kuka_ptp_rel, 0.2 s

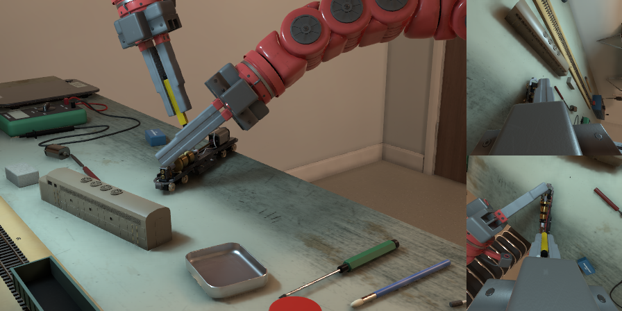R joints 56 25 -24 1 5 -32 -37, 594 -257 943, -16 32 -93, 45 -82 -36, 10. L joints -26 9 -11 15 -48 -13 107, 655 -185 899, 79 -23 -57, 43 -45 78, 0. Torso joints 823. Camera 991 447 1140, -54 -78 -32, -82 58 -3

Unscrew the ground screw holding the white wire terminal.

R: GRIP(0.5)
